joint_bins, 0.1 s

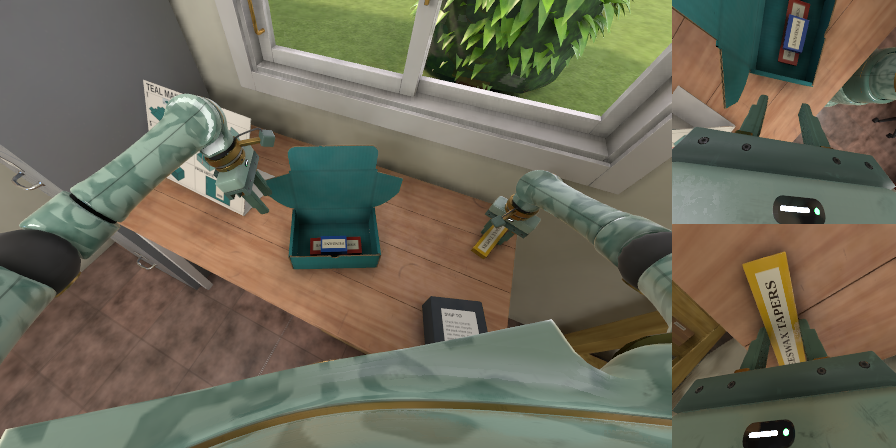R joints 35 52 -46 50 90 -77 -113, 415 -546 18, 0 0 -100, 83 56 0, 41. L joints 61 23 -59 80 108 -109 -15, 500 85 218, -8 -30 -95, -99 15 3, 44. Torso joints 427. Base. Head -10 56. Camera 108 -12 672, 55 -10 -83, -17 -98 0

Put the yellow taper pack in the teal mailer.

126 134 128 142 130 123 138 91 128 128 128 128 128 128 128 102 128 128 128 128 128 128
